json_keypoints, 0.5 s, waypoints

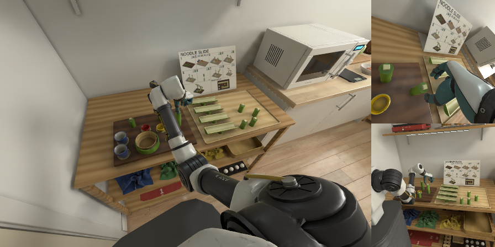R 568 -288 949, 2 1 -100, 63 -78 0, 50, tips 15 14 124, 23 80 126, 6 79 125, -10 40 66, -21 39 60. Base. Head -29 47. Camera 78 -40 1451, 57 -33 -75, -48 -88 2
{"arm": {"points": [565.5, -289.0, 1069.0, 545.8, -260.6, 948.9, 590.0, -314.9, 949.2], "thumb": [15.2, 14.3, 124.4], "index": [23.5, 79.6, 125.8], "middle": [6.1, 79.0, 125.1], "ring": [-9.9, 39.8, 66.0], "little": [-21.3, 39.1, 59.6]}, "base": [0.0, 0.0, 0.000], "head": [-0.499, 0.819]}

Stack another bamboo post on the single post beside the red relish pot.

{"arm": {"points": [506.9, -479.0, 1049.6, 486.0, -450.9, 929.5, 530.5, -505.5, 929.7], "thumb": [15.3, 14.4, 124.4], "index": [23.4, 79.5, 125.8], "middle": [6.0, 79.7, 125.0], "ring": [-9.9, 39.7, 65.9], "little": [-21.1, 39.2, 59.6]}, "base": [0.0, -0.1, 0.000]}
